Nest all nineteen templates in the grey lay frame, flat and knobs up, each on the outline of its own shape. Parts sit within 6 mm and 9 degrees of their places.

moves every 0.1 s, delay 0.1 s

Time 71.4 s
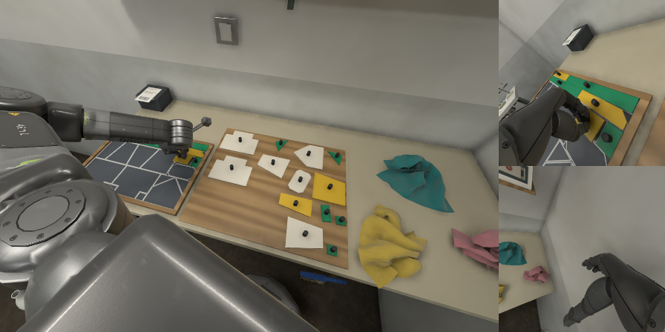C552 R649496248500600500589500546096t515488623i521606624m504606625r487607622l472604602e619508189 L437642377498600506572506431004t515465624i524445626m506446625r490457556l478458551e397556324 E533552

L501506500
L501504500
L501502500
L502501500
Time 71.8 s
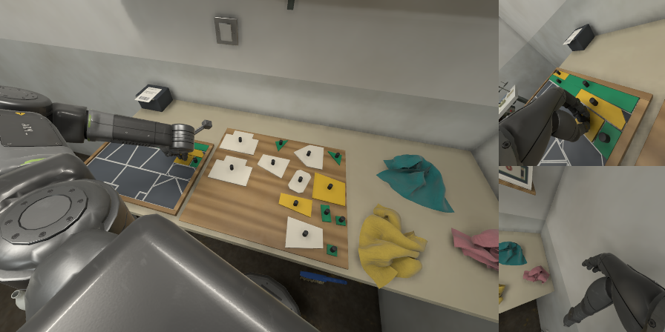C552 R649496248500600500589500546096t515488623i521606624m504606625r487607622l472604602e619508189 L438644377498600507572506431004t515465624i524445626m506446625r490457556l478458551e398557325 E533552

hold
hold
Lt502487496i497510496
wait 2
Lt501493498i499505498m500503498
L500501500t500499500i501500500m501500500
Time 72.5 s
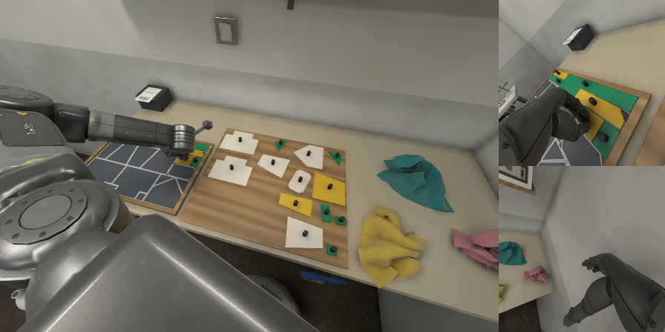C552 R649496248500600500589500546096t515488623i521606624m504606625r487607622l472604602e619508189 L438644377498600507572506431006t515466625i524444626m506445625r490457556l478458551e398557325 E533552

Lt500501500i500499500m500499500
Lt500501500i500498500m500498500
Lt500502500i499498500m499498500
L501499500t500503500i500498500m500497500
L501494500500501500500t500509500i500489500m500489500r500502504l500501503
L504487500500502500500t500512500i500490499
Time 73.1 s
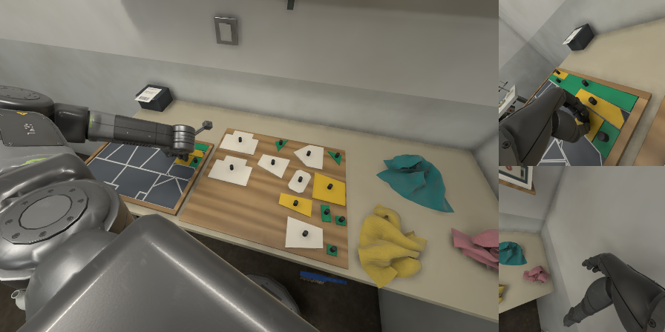C552 R649496248500600500589500546096t515488623i521606624m504606625r487607622l472604602e619508189 L438644377498600507572506431011t515468624i524441626m505442625r490457556l478458551e398557325 E533552

L517477497500507501500t500506500r500502507l501502506
L533472493499514501500t501500500m501497500r500500504l501501503
L551478489499522501500t500497500r500500504e510497512
L563488486498528501500i500501500l500500502e519498520
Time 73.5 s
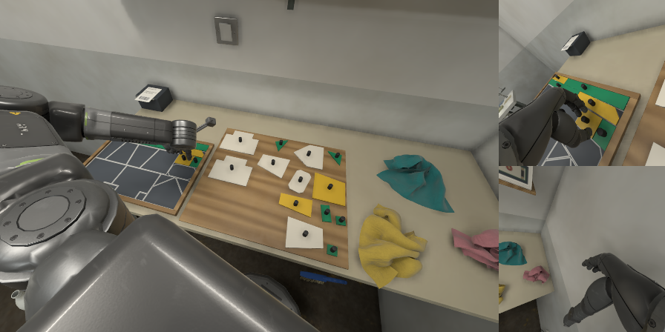C552 R649496248500600500589499546096t515488623i521606624m504606625r487607622l472604602e619508189 L446636375498600506563506423028t515476625i524432625m506433625r490459562l478460556e398556326 E533552

L570496485498530501500t500499500i500501500r500500502e527498527
L571499484498531501500r500500502
L571500485498531501500l501500502
L570500484498531501500r500501501
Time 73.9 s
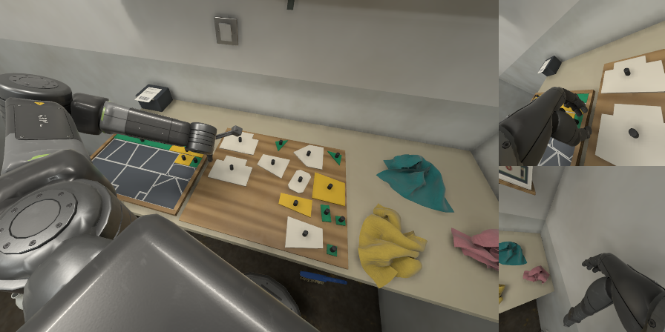C552 R649496248500600500589499546096t515488623i521606624m504606625r487607622l472604602e618508189 L472635370498600505528505404026t515474625i524433625m507432625r490459565l478460558e410556336 E533552

L570499484498531501500
L570499484498531500500e543498524
L570500484498531500500
L570499485498531500500
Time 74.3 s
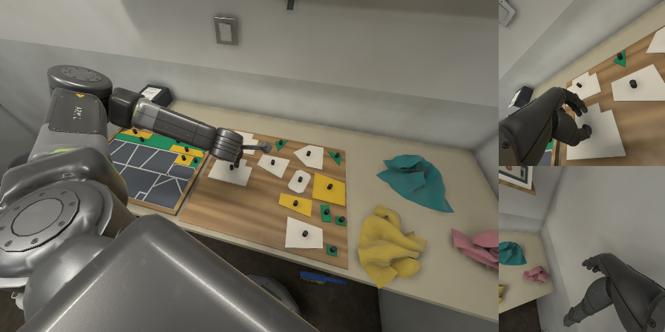C552 R649496248500600500589500546096t515488623i521606624m504606625r487607622l472604602e618508189 L498635364498600503488503401026t515474625i524433625m507432625r490460566l479461559e426556345 E533552

L570499484498531500500
L569499484498531499500e546499513
L569500484499531499500e549497511
L567501485499530499500e548494509
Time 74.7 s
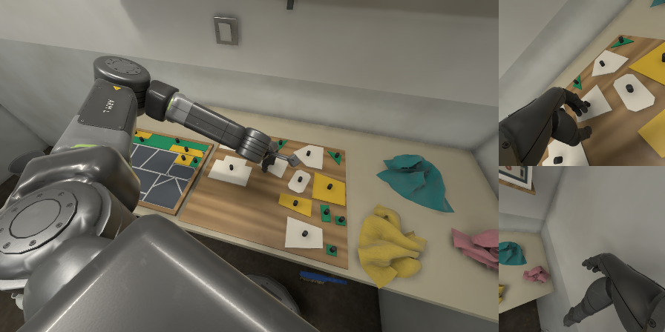C552 R649496248500600500589500546096t515488623i521606624m504606625r487607622l472604602e618508189 L525635358499600501450500414026t515474625i524433625m507432625r490460566l479461559e443556351 E533552

L559505487499526499500
L547508490499521499500
L528508494499513499500
L511507497
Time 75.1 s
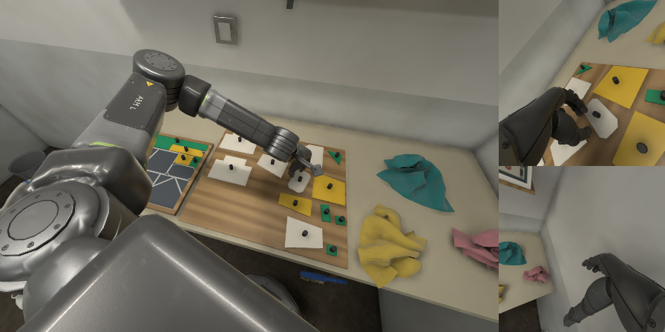C552 R649496248500600500589500546096t515488623i521606624m504606625r487607622l472604602e618508189 L546637353499600500425499434026t515474625i524433625m507432625r490460566l479461559e458555352 E533552

L501503500500501499500
L498501500
L498499500500500499500
hold
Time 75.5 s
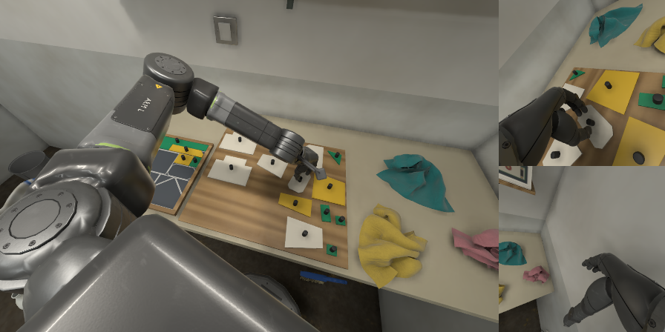C552 R649496248500600500589500546096t515488623i521606624m504606625r487607622l472604602e618508189 L548638352500600500423500436026t515474625i524433625m507432625r490460566l479461559e458556352 E533552

hold
hold
hold
L497500500
hold
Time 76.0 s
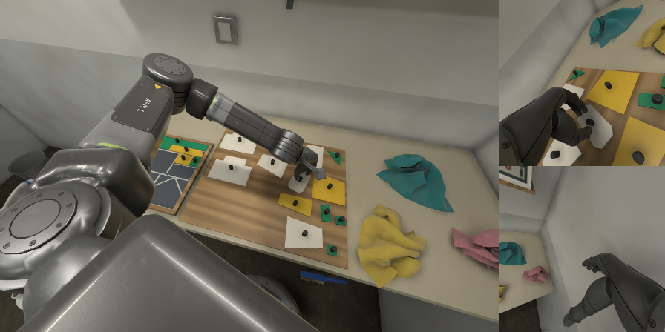C552 R649496248500600500589500546096t515488623i521606624m504606625r487607622l472604602e618508189 L548638352500600500423500436026t515474625i524433625m507432625r490460566l479461559e458557352 E533552

hold
hold
L498507500t500497500i500502500m500502500
L498514500t500495500i500505500m500505500
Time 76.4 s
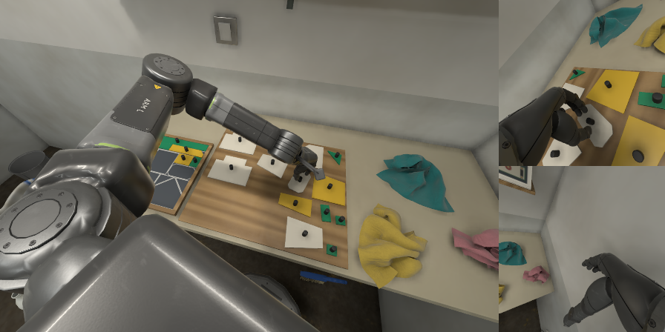C552 R649496248500600500589500546096t515488623i521606624m504606625r487607622l472604602e618508189 L547639352500600500423500436025t515474625i524433625m507433625r490460566l479461559e458557352 E533552

L498517499t500495500m500505500
L499512500t500495500i500505500m500505500
L499506500t500495500i500505500m500505500
L499502500t500495500i500505500m500505500
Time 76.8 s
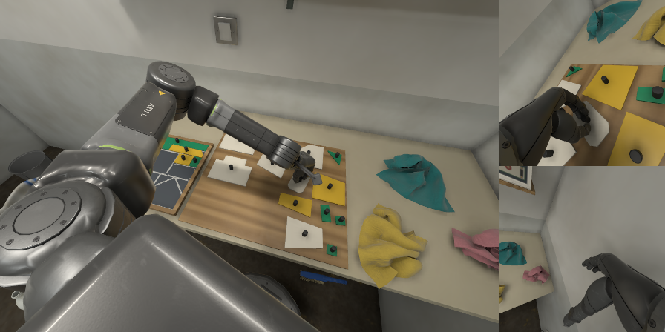C552 R649496248500600500589500546096t515488623i521606624m504606625r487607622l472604602e618508189 L547644352500600500423500436013t515467625i524439625m507439625r490460566l479461559e458561352 E533552

Lt500495500i500505500m500505500
Lt500499500i500501500m500505500
Lm500506500
Lt500495498i499503499m500502499
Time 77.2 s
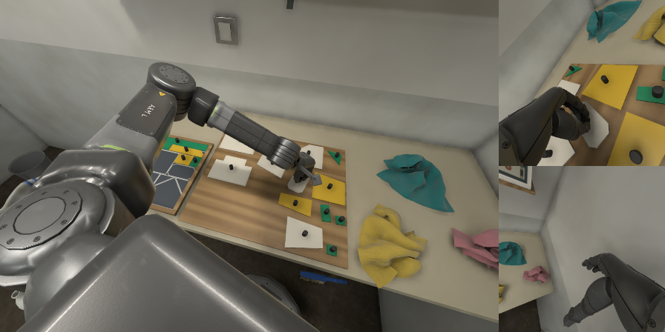C552 R649496248500600500589500546096t515488623i521606624m504606625r487607622l472604602e618508189 L547644352500600500423500436008t515466625i524442626m507444626r490460566l479461559e458561352 E533552

Lt501489497i499506499m499502498r500500498l500500498
L499498500t501486496i499506498m499503497r500500497e503496500
L499493500t501488497l501500497
L498485501500499500500i499506498m500504498r500500497
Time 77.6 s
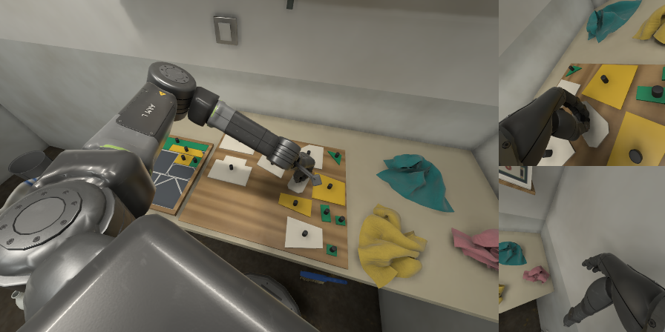C552 R649496248500600500589500546096t515488623i521606624m504606625r487607622l472604602e618508189 L547644352500600500423500436005t515463624i524442626m506444625r490460563l479461557e459560352 E533552

L488475501500495500500i498507498r500500497l501499498
L475469503500488500500m500504498l500500498
L454475504500478500500t501489496i498508497r500500497l500500498e465489498
L438487506500470501500t502488496i499509497m500505498l500500498e458494496
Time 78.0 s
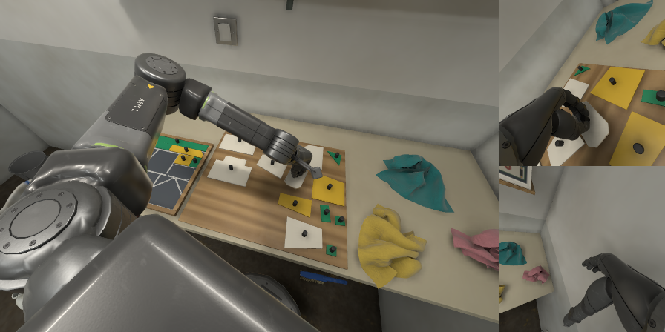C552 R649496248500600500589500546096t515488623i521606624m504606625r487607622l472604602e618508189 L536634353500600500436500423005t515463624i524442626m506444625r490460560l479460554e450556352 E533552

L427496507500466501500t502486495r500499497l500499498e454502492
L424499508501464501500i498509497m500506498l500499498e452503490
L423500507501463501500r500499498l500499498e454503487
L423500507501462501500r500499498
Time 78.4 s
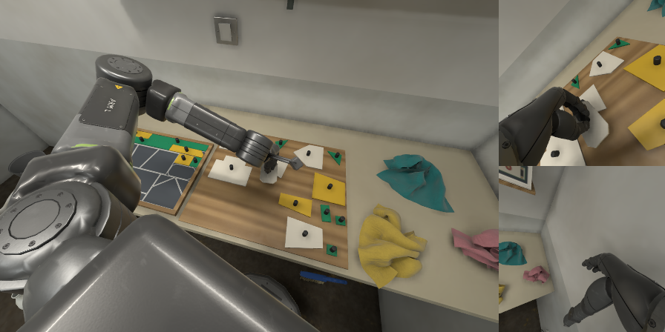C552 R649496248500600500589500546096t515488623i521606624m504606625r487607622l472604602e618508189 L511633355500600501472500404004t515463624i524442626m506445625r490459557l478459552e433556348 E533552

L424499507501463501500
L424500508501463501500
L423500508501463501500i498510496r500498499l500499500
L424501508501463501500e458497474
